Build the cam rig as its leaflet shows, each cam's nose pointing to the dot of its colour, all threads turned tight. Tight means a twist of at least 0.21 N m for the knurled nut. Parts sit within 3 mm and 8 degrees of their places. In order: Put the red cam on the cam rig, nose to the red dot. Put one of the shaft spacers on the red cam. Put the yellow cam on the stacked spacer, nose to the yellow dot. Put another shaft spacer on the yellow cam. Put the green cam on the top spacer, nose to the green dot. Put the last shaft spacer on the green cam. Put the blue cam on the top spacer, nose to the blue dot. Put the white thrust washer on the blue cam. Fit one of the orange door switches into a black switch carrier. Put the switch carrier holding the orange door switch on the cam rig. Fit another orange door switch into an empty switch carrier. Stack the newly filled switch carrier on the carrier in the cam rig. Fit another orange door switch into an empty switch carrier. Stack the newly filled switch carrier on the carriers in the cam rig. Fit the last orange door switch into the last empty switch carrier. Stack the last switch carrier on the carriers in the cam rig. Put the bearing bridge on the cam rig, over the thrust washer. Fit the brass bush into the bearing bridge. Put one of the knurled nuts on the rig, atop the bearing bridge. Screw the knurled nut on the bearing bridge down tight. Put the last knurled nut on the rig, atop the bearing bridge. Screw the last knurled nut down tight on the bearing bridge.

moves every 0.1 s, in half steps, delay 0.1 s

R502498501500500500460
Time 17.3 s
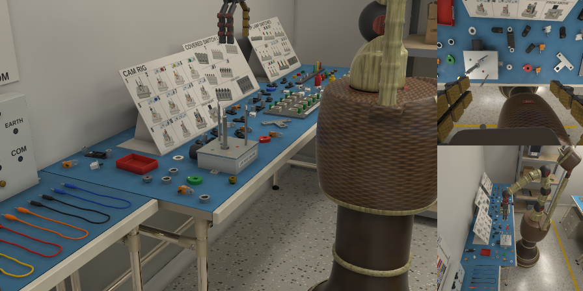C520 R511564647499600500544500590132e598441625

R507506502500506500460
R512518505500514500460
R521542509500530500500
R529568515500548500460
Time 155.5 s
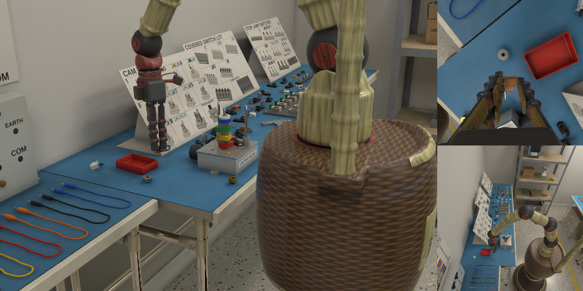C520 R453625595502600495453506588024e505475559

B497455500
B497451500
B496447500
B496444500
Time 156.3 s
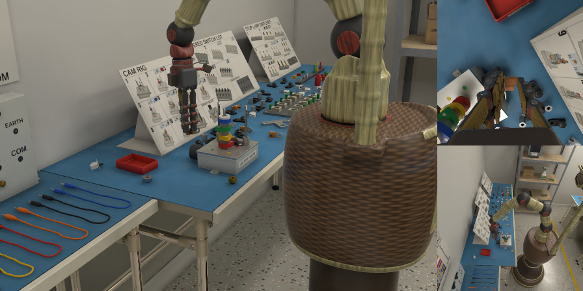C520 R474625634502600495453506588024e527475598

B495430500
B495428500
B495427500
B495426499
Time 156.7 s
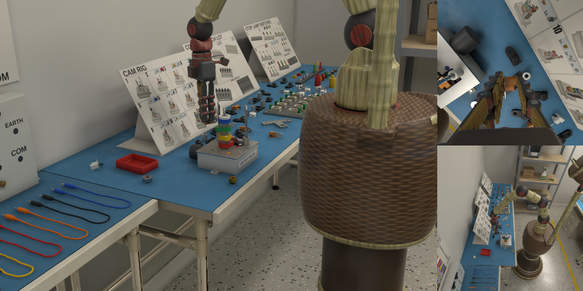C520 R488625660502600495453506588024e541475624

B494426499
B494425500
B495425500
B495425500
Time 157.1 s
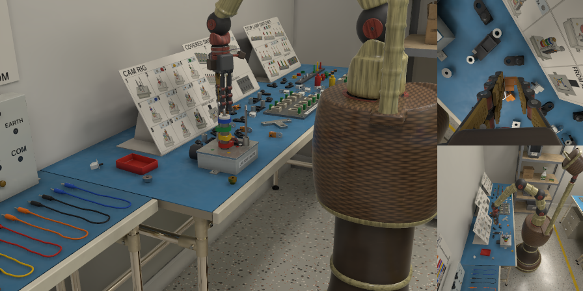C520 R503625687502600495453506588024e556475651

B495426500
B495427500
B495429500
B495431500
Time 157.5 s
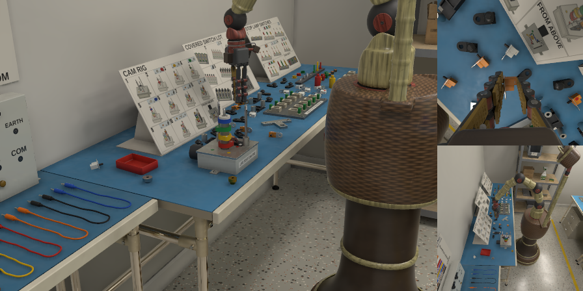C520 R518625713502600495453506588024e570475677

B495432500
B495435500
B495438500
B496441500
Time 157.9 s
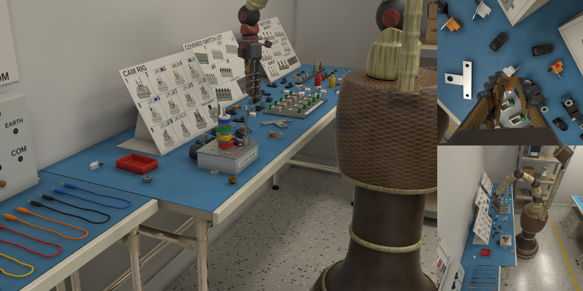C520 R531625737502600495453506588024e583475701

B496443500
B496447500
B496451500
B497455500
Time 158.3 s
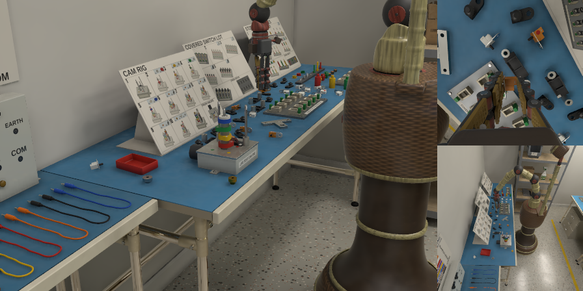C520 R542625756502600495453506588024e594475720

B498459500
B498464500
B498469500
B498474500
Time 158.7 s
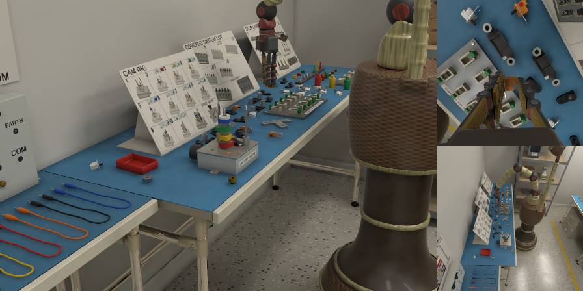C520 R549625770502600494453506588024e601475733

B498478500
B498483500
B499488500
B500493500
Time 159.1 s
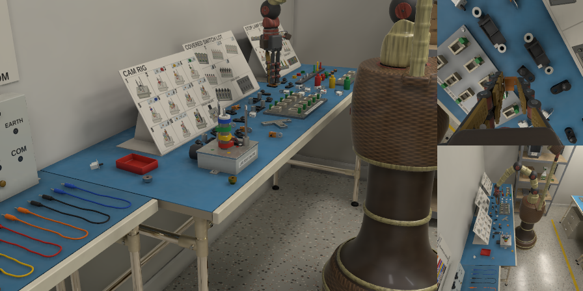C520 R553625776502600495453506588024e605475740

hold
hold
hold
hold
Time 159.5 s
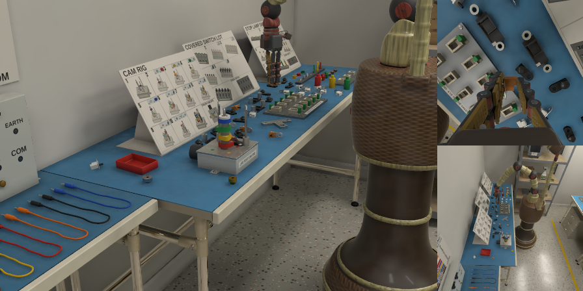C520 R553625777502600495453506588024e605475741

hold
hold
R491498504500488500500
R473498509502474501500
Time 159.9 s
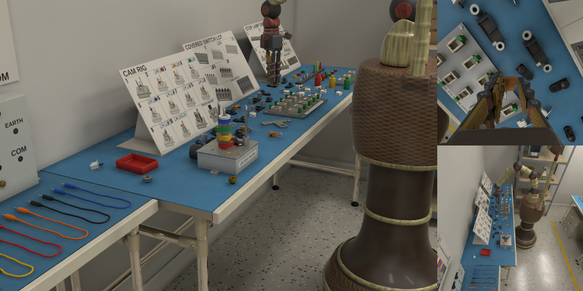C520 R552625777502600495450506587024e604475741

R447500518503450503500
R425506523505434505500
R428522525506434507500
R443536519504446507500
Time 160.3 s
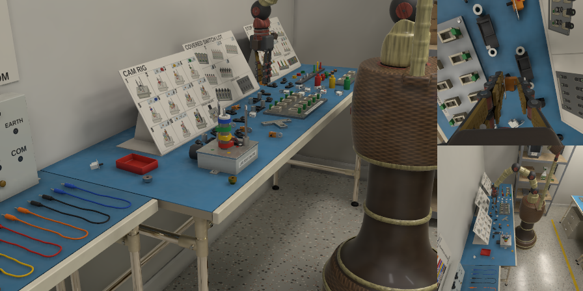C520 R539627781502600499420502560024e597481742

R470538510501468506500
R491526504
R502512500500498502500
hold
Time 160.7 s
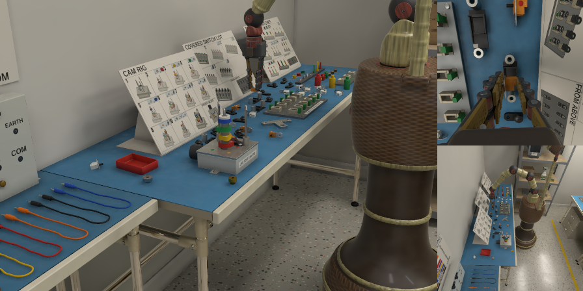C520 R535634783500600499412500548024e593486744

R502498500
hold
hold
hold
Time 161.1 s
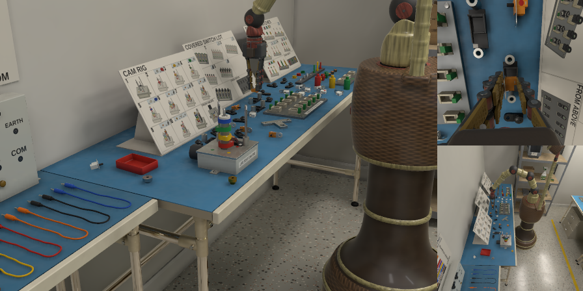C520 R534634783500600499412500548024e593486744

R504496499
R504496501
hold
R502496500
hold
